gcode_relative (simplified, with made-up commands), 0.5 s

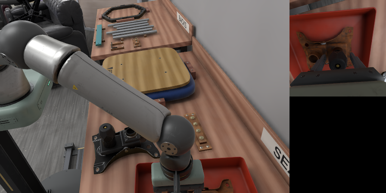R 556 -456 74, 0 -1 -100, -99 13 0, 78. Base. Camera 492 -770 624, 4 81 -58, 99 -13 -11

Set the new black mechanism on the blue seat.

G91 G1 X-5.6 Y10.0 Z68.7 A0.1 B0.4 C1.0 S77.8
